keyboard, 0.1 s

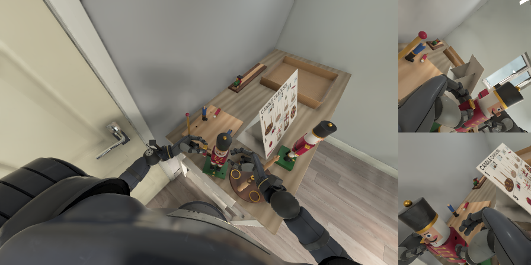R 136 508 220, -80 42 42, 46 0 89, 25, tips 15 27 124, 24 67 125, 7 66 125, -10 40 66, -22 39 60. L 18 505 262, 94 -3 -34, -34 -1 -94, 14, tips 15 -33 125, 24 -61 126, 6 -62 125, -10 -43 56, -22 -42 50. Base. Head 17 56. Camera 696, 0 83 56, 100 0 0

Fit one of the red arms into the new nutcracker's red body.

R> a2 w1 x1 L> d1 x14
